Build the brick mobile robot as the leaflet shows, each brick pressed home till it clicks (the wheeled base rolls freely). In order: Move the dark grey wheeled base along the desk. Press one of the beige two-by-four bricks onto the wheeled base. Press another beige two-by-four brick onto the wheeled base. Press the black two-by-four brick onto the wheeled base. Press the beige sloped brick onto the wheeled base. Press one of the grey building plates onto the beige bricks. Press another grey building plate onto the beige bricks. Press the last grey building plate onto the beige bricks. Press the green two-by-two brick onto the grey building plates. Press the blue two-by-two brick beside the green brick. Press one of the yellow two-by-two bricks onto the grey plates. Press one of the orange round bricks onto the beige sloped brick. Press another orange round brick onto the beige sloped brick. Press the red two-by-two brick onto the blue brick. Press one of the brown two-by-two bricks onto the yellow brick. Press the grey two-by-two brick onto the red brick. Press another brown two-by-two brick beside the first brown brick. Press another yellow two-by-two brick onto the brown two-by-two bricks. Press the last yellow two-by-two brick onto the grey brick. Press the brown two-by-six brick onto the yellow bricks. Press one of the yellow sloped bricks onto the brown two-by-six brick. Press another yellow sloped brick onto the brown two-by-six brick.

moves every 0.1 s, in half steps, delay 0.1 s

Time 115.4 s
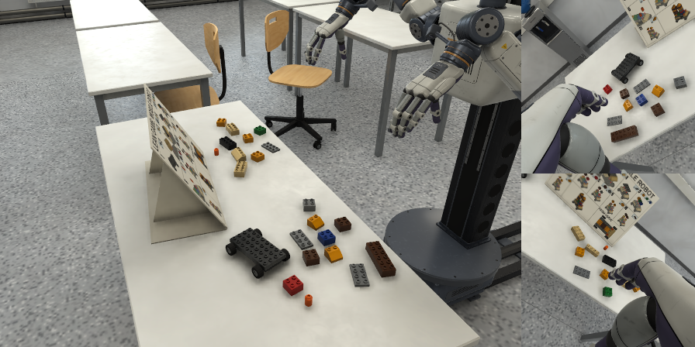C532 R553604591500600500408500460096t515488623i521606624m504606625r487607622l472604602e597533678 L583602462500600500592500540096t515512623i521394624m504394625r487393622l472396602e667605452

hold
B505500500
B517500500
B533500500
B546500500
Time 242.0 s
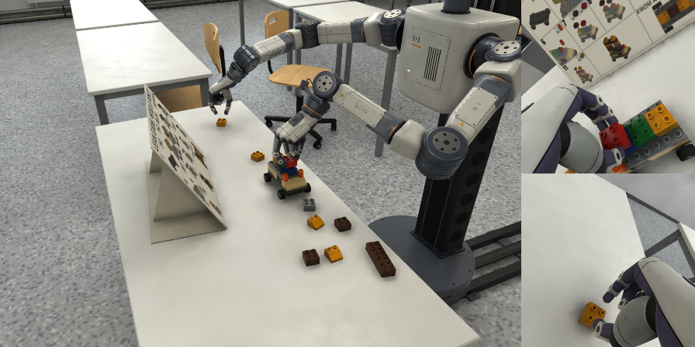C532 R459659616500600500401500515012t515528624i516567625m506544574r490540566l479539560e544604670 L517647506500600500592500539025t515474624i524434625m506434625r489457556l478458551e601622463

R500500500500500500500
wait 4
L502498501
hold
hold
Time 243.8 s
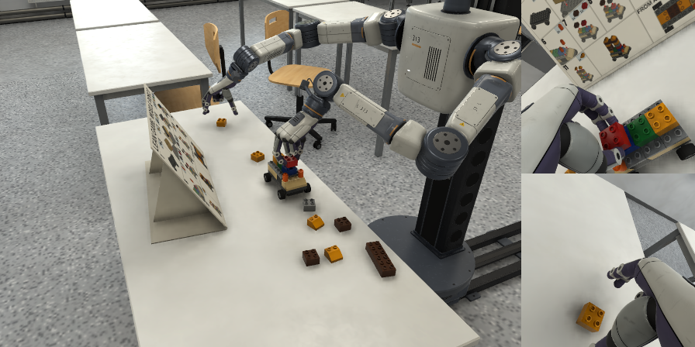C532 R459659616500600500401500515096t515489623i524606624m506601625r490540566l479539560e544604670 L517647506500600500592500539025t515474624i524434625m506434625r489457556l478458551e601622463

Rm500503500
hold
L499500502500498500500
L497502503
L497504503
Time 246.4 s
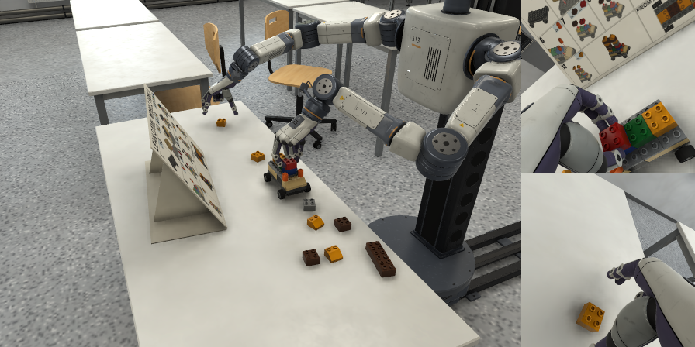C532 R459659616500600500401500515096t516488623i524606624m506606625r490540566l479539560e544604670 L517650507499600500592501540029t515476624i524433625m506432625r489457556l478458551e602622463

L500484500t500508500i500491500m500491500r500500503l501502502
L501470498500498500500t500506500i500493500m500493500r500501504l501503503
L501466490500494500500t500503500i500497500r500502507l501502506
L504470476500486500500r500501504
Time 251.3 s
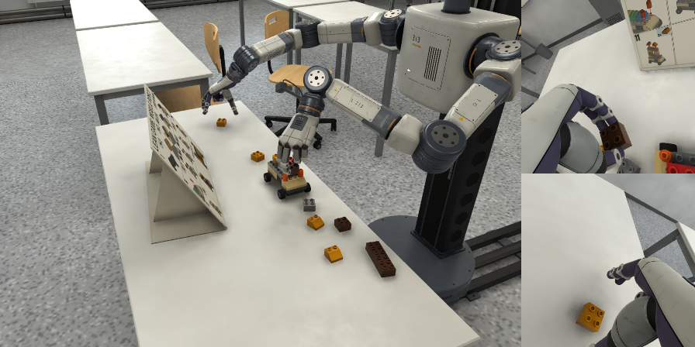C532 R459659616500600500401500515096t516488623i524606624m506606625r490540566l479539560e544604670 L516641489500600500561500579025t515474624i523434625m506433625r490459557l478459552e599617464

L478494621500554500500
L481502611502550501500
L484516589502542501500
L487526567500532500500
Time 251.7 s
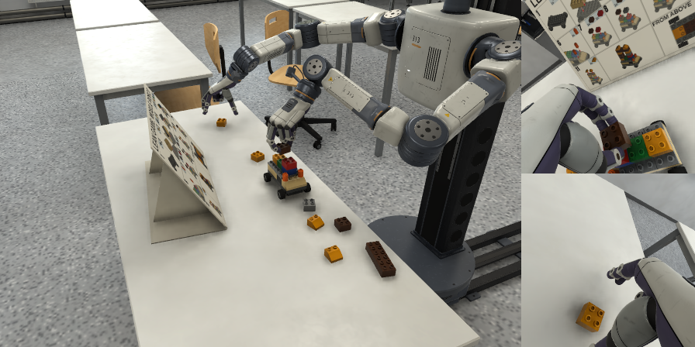C532 R459659616500600500401500515096t516488623i524606624m506606625r490540566l479539560e544604670 L512640514500600500587500550025t515474624i523434625m506433625r490458556l478458551e593618471

L492534537500518500500
L497534516e506512502
L501524503502502501500
hold
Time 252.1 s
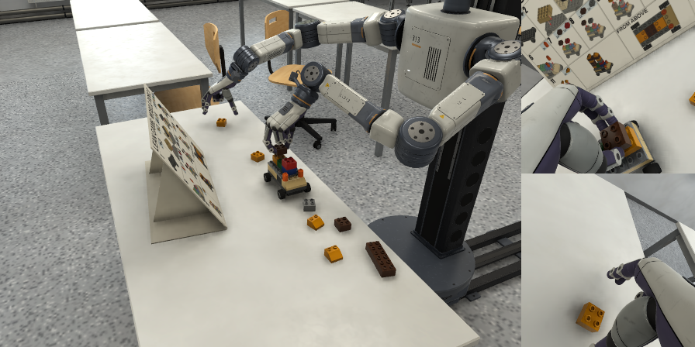C532 R459659616500600500401500515096t516488623i524606624m506606625r490540566l479539560e544604670 L511647521500600499592500540025t515474624i523434625m506433625r490458556l478458551e591620475

hold
hold
L497502501504498501500
L497502501506496502500
L498504499
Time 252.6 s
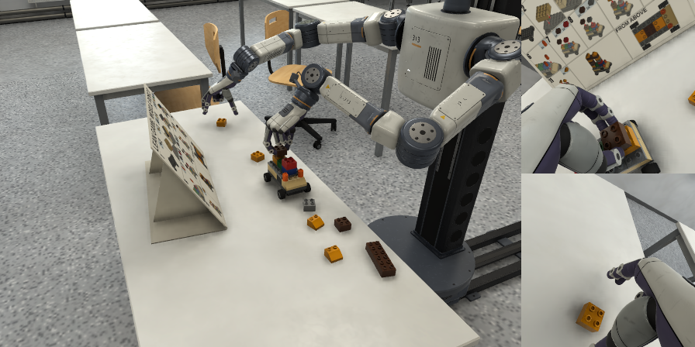C532 R459659616500600500401500515096t516488623i524606624m506606625r490540566l479539560e544603670 L511647521500600501592500540025t515474624i523434625m506433625r490458556l478458551e592621474

L500504500
L500506500
L498506499
hold
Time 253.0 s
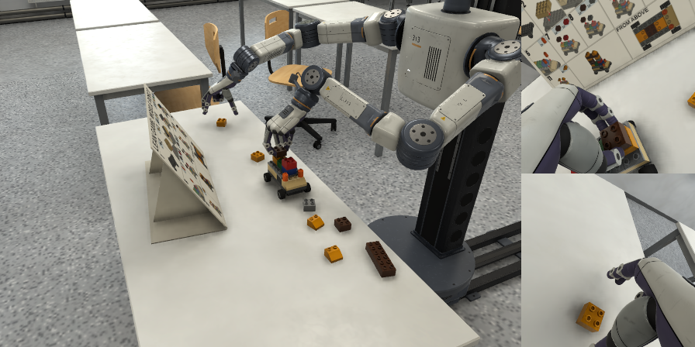C532 R459659616500600500401500515096t516488623i524606624m506606625r490540566l479539560e544604670 L511648521499600503591500541025t515474624i523434625m506433625r490458556l478458551e593622474

L500502500
hold
hold
hold
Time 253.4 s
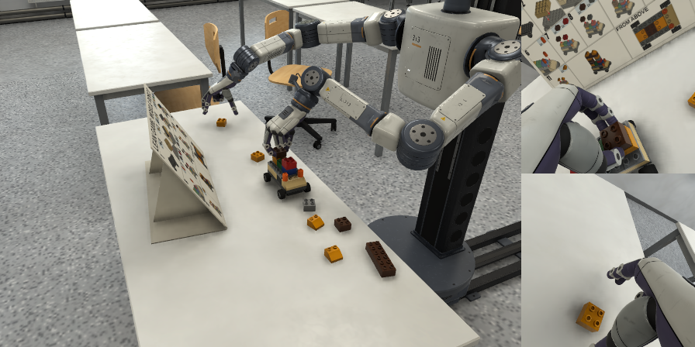C532 R459659616500600500401500515096t516488623i524606624m506606625r490540566l479539560e544603670 L510649521499600503591500541025t515474624i523434625m506434625r490458556l478458551e593622474

L500506500
L500512500
L500516500
L500522500501500498500
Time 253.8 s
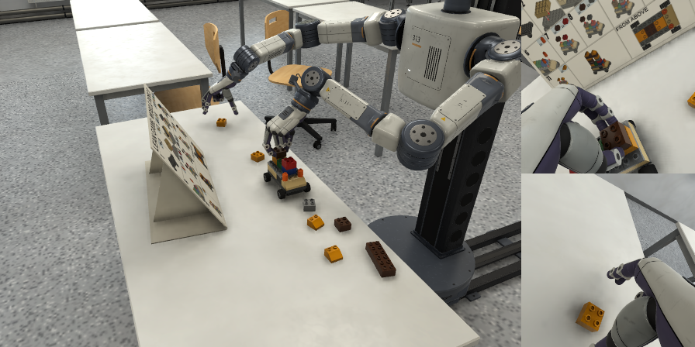C532 R459659616500600500401500515096t516488623i524606624m506606625r490540566l479539560e544603670 L510649521499600503591500541025t515474624i523434625m506434625r490458556l478458551e593622474

L501526498
L501524498
hold
hold
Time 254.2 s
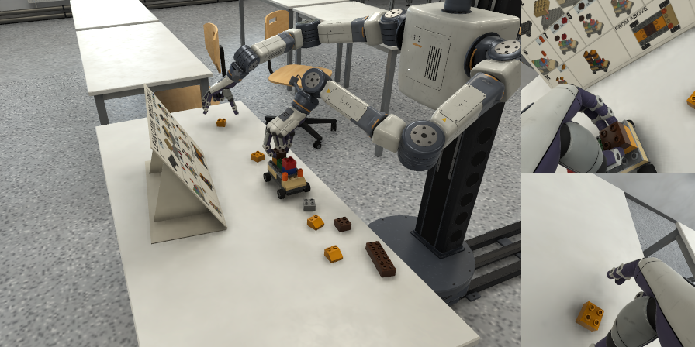C532 R459659616500600500401500515096t516488623i524606624m506606625r490540566l479539560e544603670 L510650521498600503591500541025t515474624i523434625m506434624r490458556l478458551e593623474

hold
Rt499516501i500488501m500487500 L500512500501500498500
R498500499 L500502500500500500500t502475492i499512496m500512496
R498498499t500513500i500488500m500488500 L500500500t501492498i500504499m500504499
Rt500511500i500489500m500488500 L500500500t500501500i500499500m500499500
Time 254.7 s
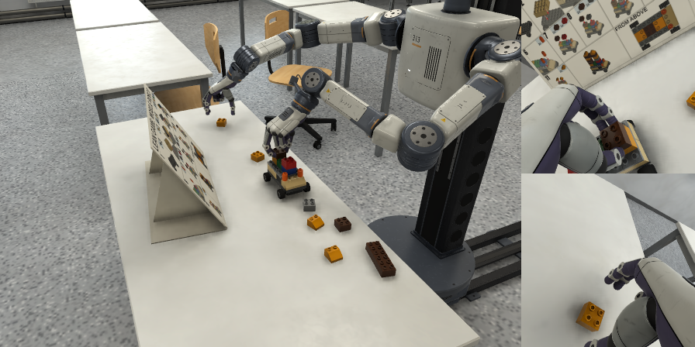C532 R459659616500600500401500515076t515503625i524594626m506594625r490540566l479539560e544604670 L510650521498600503591500541026t515474624i524434625m507433625r490458556l478458551e593623474

R500496500t500507500i500488500m500488500 L500500500t500503500i499497500m499497500
Rt500507500i500489500m500489500 L500496500t500504500i499495500m500495500
Rt500504500i500496500m500495500 L500480500t500508500i500491500m500491500r500500503l500501501
R500502500t500504500i500497500m500497500 L501460496t500506500i501493500m500494500r500501504l501502505
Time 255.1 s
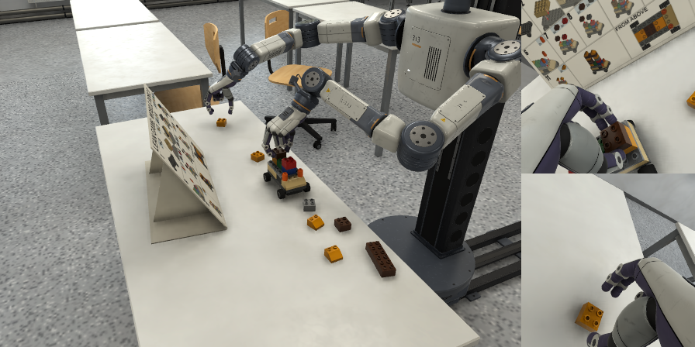C532 R459658616500600500401500515054t515512624i524580625m506581625r490540566l479539560e544603670 L510649521498600503591500541034t515478624i523429625m506429625r490458556l478458551e593623474

Rt500501500 L510446482500506500500t500503500i501497500r500502507l500501504
R500504500t500507499i500494499m500495499r500500498l500501498 L521448461498514499500l500501503e518472457
Rt500502500i500498500m500499500r500501500l501500500 L537470424498524499500t500499500r500500503l500500502e553484427
R501502498t500500501i500501500r500500501 L553502395499532497500r500500502e589500407
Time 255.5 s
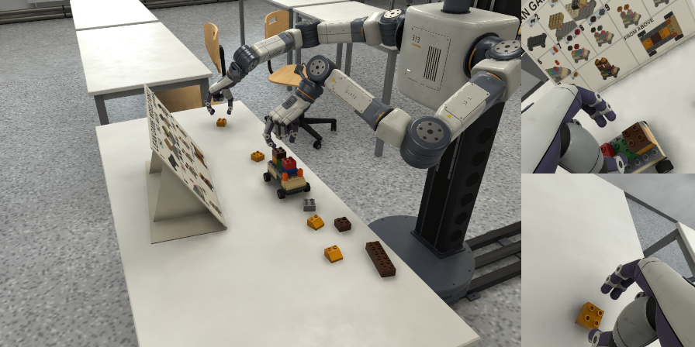C532 R459659616500600500401500515044t515517624i524576625m506577625r490540565l478539559e544603670 L513639515498600502594501535044t515483624i524424625m506424625r490460563l478460556e594618470

R501502498t500498500r500500501l500500501 L559534382499536497500r500500502l501500502
Rt500499500 L560554387498538499500
R499502502 L550566405498532499500r500500502l500500502
L539570426498524499500
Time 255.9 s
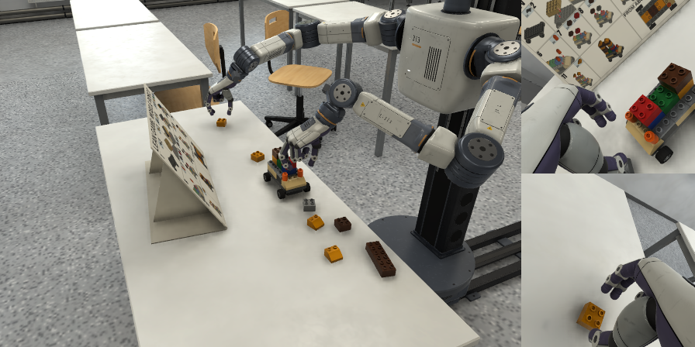C532 R459659616500600500401500515047t515515624i524578625m506578625r490540566l479539560e544604670 L525647492500600501600500509043t515482624i524424625m506424625r490460565l479460558e614620452

L523564455498514499500
L512552475500508500500
L505530491l501501501
hold
